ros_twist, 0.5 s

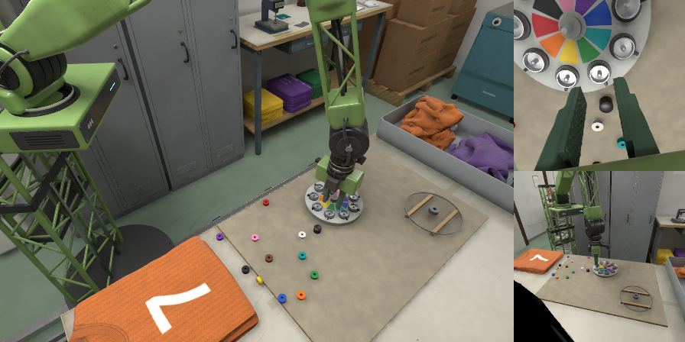R 822 -203 76, 0 0 -100, 76 -65 0, 30. Base. Camera 580 -760 741, 4 73 -68, 100 -6 -1

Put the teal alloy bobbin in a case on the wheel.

twist: {linear: {x: 0.000, y: 0.000, z: 0.020}, angular: {x: 0.00, y: 0.00, z: 0.00}}
gripper: {position: 0.030}
cmd_vel: {linear: {x: 0.000, y: 0.000}, angular: {z: 0.000}}
